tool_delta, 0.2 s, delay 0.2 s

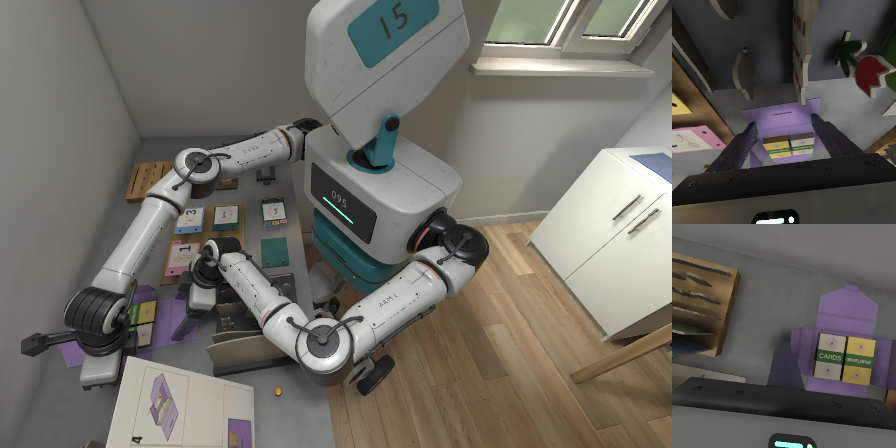R -395 709 202, -26 96 -8, -28 1 96, 0. L -326 732 353, -53 84 -14, 26 0 -97, 100. Base. Camera 1569, 6 72 69, 100 -9 0

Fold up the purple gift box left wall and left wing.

R504521494499500500500 L507500511500502500500 B500500500
